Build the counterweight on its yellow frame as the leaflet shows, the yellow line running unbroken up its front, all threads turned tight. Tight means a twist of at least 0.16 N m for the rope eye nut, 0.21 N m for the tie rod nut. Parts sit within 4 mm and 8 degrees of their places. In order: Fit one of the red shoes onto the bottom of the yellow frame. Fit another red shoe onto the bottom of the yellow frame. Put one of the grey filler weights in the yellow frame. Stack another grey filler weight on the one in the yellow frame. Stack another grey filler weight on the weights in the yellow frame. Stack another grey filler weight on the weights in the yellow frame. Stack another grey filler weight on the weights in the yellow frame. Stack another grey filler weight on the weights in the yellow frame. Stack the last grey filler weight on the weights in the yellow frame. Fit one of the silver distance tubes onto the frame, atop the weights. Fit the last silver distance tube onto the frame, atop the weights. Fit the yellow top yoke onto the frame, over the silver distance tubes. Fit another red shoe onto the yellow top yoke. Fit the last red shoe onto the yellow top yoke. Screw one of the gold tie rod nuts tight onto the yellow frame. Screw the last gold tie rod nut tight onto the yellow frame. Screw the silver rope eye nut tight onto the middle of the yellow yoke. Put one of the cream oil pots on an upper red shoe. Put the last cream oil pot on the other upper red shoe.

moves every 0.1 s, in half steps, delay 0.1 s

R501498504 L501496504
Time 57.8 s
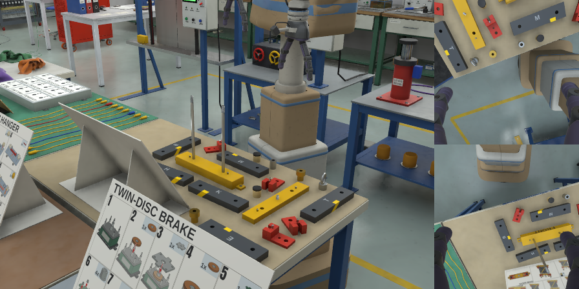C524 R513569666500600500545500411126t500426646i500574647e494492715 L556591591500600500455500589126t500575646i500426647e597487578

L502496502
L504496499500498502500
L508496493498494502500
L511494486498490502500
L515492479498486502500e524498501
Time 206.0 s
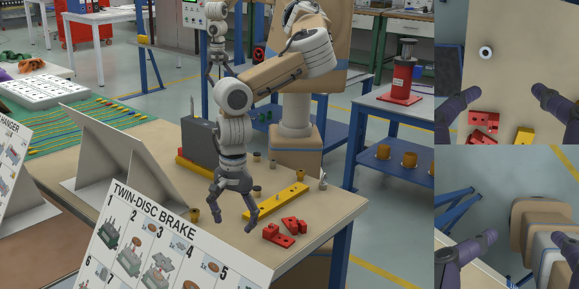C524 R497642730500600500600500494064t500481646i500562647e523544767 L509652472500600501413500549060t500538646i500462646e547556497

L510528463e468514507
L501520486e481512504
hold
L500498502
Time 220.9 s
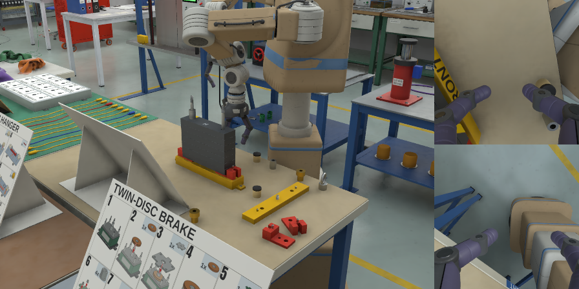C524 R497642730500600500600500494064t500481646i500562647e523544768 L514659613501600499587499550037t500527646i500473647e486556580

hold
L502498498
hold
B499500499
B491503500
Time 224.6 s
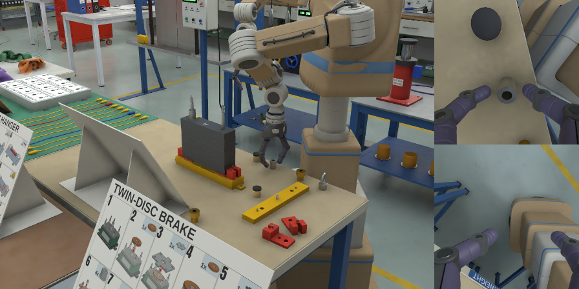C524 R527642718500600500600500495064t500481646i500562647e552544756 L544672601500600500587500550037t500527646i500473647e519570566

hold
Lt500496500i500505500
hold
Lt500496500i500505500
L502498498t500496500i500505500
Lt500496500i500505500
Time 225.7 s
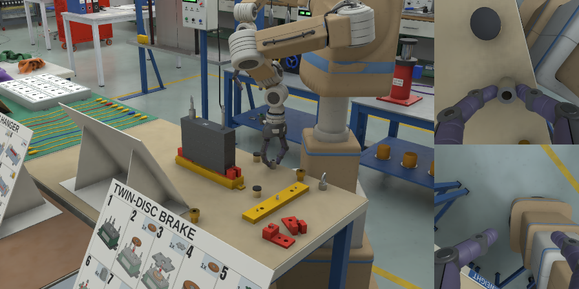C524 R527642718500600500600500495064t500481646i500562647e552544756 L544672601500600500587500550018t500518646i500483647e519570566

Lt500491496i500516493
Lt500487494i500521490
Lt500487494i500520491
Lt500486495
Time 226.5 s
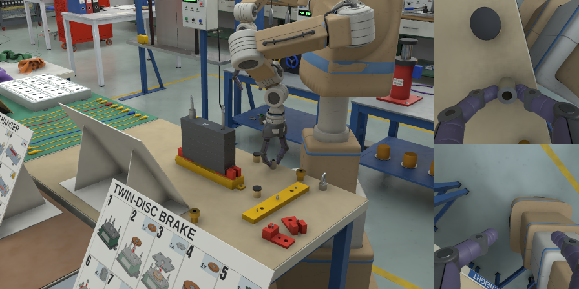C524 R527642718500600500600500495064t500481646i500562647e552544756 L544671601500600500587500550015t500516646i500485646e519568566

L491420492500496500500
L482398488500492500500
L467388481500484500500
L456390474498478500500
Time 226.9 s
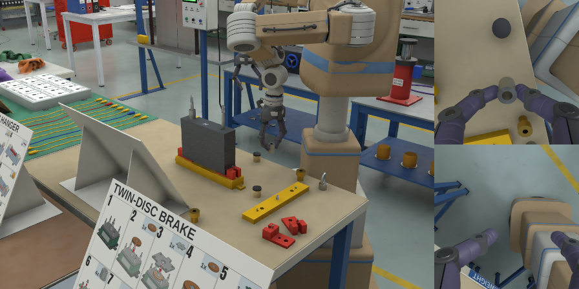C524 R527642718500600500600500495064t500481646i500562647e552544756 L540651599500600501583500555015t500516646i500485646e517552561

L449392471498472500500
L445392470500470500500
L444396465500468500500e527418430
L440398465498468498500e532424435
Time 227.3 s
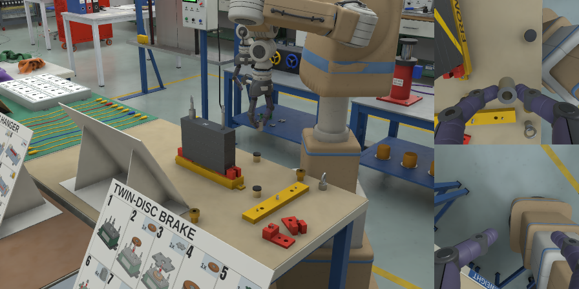C524 R527642718500600500600500495064t500481646i500562647e552544756 L529629593499600501570500572015t500516646i500485646e520533546

L434404463498468498500e535436444
L429408460500470500500
L427416460500476500500e535448469
L428428462498482500500e531450488
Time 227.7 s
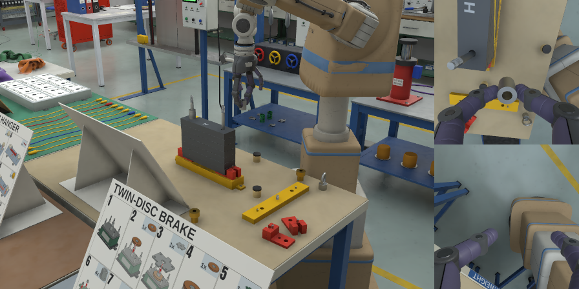C524 R527642718500600500600500495064t500481646i500562647e552544756 L514610585500600501554499584015t500516646i500485646e528521536

L437448468e518468500
L450470475e505486503
L470494485
L487508493500500502500
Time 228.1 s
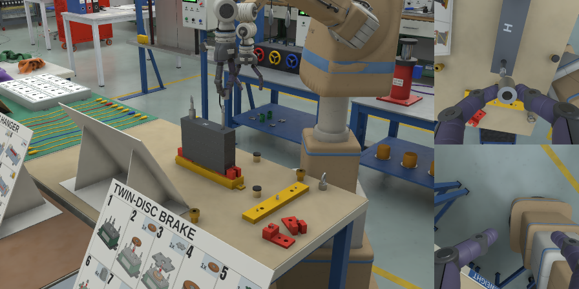C524 R527642718500600500600500495064t500481646i500562647e552544756 L502603580501600500550500587015t500516646i500485646e530516536

L498510498
hold
hold
hold
L504504499
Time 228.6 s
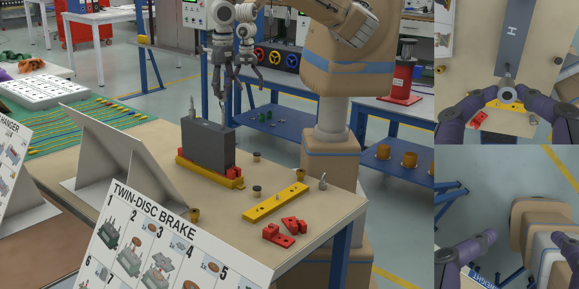C524 R527642718500600500600500495064t500481646i500562647e552544756 L502605580500600500550500587015t500516646i500485646e530517536

L504512499
L504514499
L502514498
L502516498
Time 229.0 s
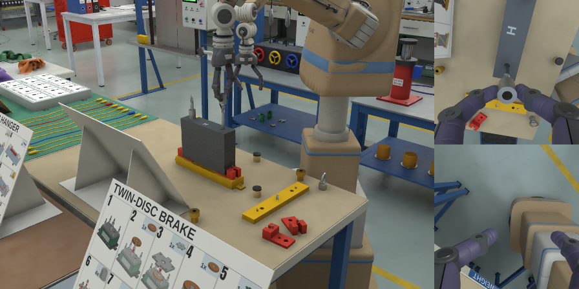C524 R527642718500600500600500495064t500481646i500562647e552544756 L502607580500600500550500587015t500516646i500485646e529519536

L502514498
L502508498
hold
hold
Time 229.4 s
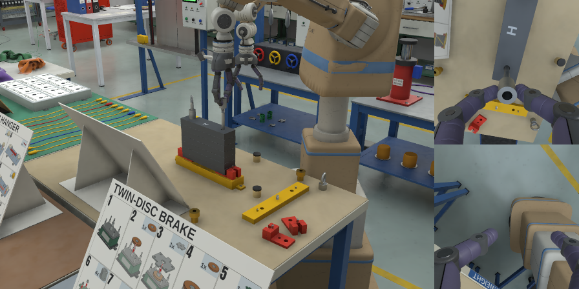C524 R527642718500600500600500495064t500481646i500562647e552544756 L502610580500600500550500587015t500516646i500485646e528520536

hold
L503522497504498501500
L503548497506498499500t500486494i500519493
L503560497
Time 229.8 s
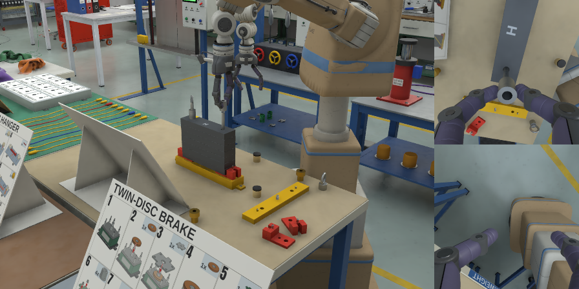C524 R527642718500600500600500495064t500481646i500562647e552544756 L502616580500600502549498587015t500516646i500485646e527524534

L503558497
L503546497
L502532498
L502520498
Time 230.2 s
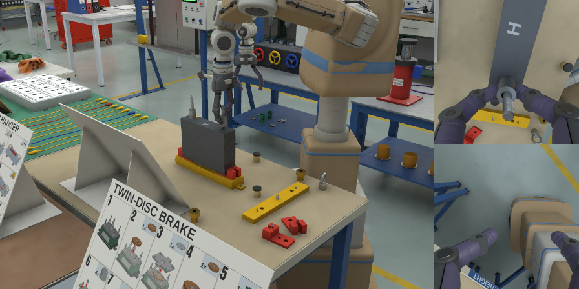C524 R527642718500600500600500495064t500481646i500562647e552544756 L502626579500600502549498587015t500516646i500485647e524530535

L502514498
hold
L502500498
hold
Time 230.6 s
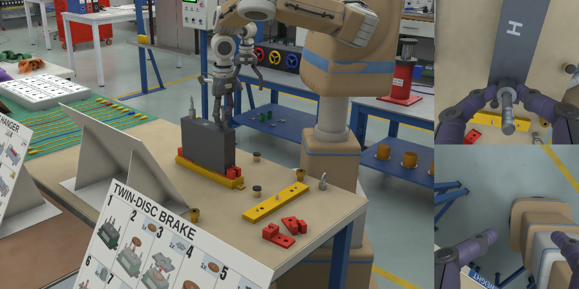C524 R527642718500600500600500495064t500481646i500562647e552544756 L502628580500600502549498587015t500516646i500485647e524532535

hold
Lt500493497i500510496
Lt500499500i500501500
Lt500502500i500498500
Lt500504500i500496500
Lt500510500i500489500
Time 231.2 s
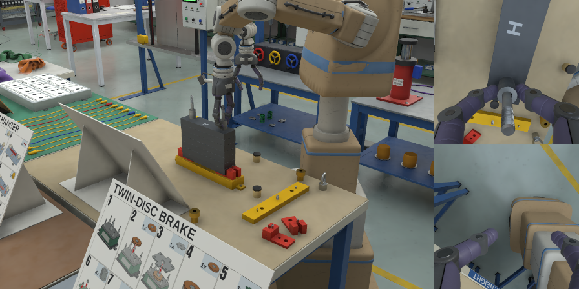C524 R527642718500600500600500495064t500481646i500562647e552544756 L502628580500600502549498587019t500518646i500483647e524532535

Lt500523500i500478500
Lt500517500i500482500
Lt500509500
hold
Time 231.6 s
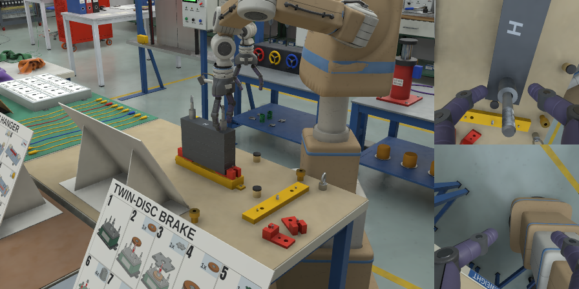C524 R527642718500600500600500495064t500481646i500562647e552544756 L502628579500600502549498587054t500537646i500466647e524532535

hold
hold
hold
L502488498
L502470498
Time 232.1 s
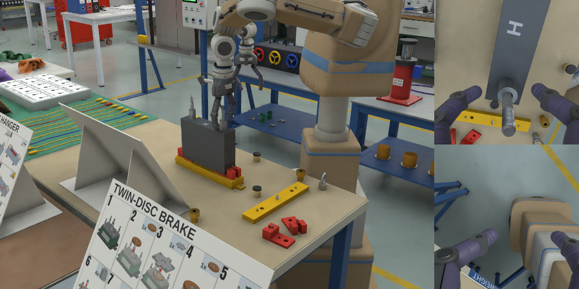C524 R527642718500600500600500495064t500481646i500562647e552544756 L502627580500600503549498587059t500538646i500462647e524531535

L505460497
L510466494
L522484482500492500500
L540506466498480500500
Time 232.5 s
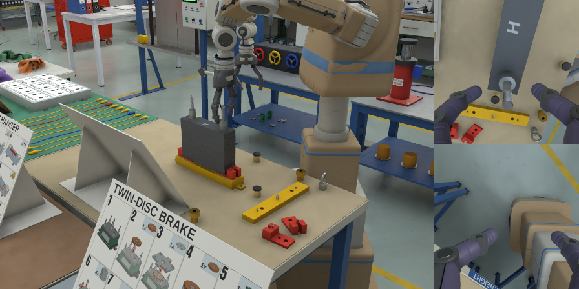C524 R527642718500600500600500495064t500481646i500562647e552544756 L504621578500600503547498588059t500538646i500462647e526528532

L556524449498464498500e516516454
L569540437498448498500e520524443
L574548434498436498500e523534440
L569550437498432498500e522540443
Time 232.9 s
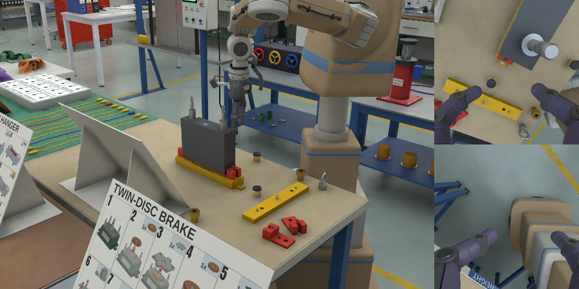C524 R527642718500600500600500495064t500481646i500562647e552544756 L517629566500600501514499599059t500538646i500462647e531533520

L566552441498432500500e524542448
L563552444498432500500e528554447
L564558442498430500500e535566444
L562564442498430500500e543566442
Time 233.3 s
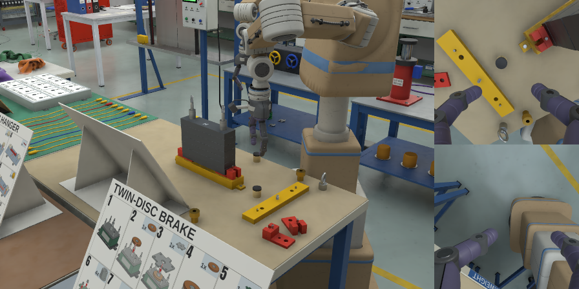C524 R527642718500600500600500495064t500481646i500562647e552544756 L530641554500600501465500594059t500538646i500462647e537544508

L559570443498438500500e550572447
L549570451500448500500e555570453
L537564463500462502500e546560469
L523552476498480502500e524540483
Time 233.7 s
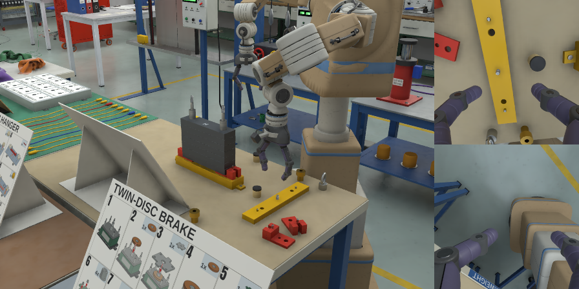C524 R527642718500600500600500495064t500481646i500562647e552544756 L540656544500600500432500573059t500538646i500462647e548558499

L510532490498492500500
hold
hold
hold
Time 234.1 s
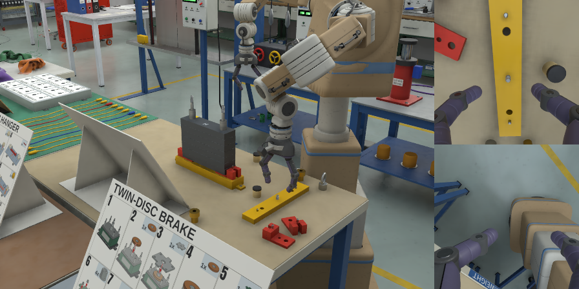C524 R527642718500600500600500495064t500481646i500562647e552544756 L541660542501600499429501570059t500538646i500462647e548561498

L502498500
L502512502502500502500
L501534504
L502548502
L502548500
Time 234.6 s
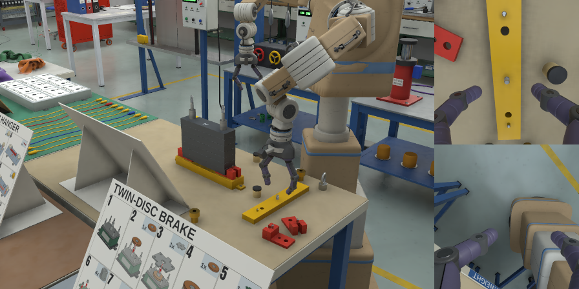C524 R527642718500600500600500495064t500481646i500562647e552544756 L541666543500600500429500570059t500538646i500462647e548565499

L502538500
L502530500
L502518500
L502506500
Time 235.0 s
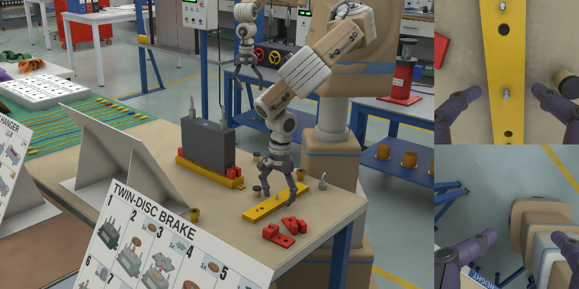C524 R527642718500600500600500495064t500481646i500562647e552544756 L541674543500600500429500570059t500538646i500462647e547569501

hold
hold
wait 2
L502498502
hold
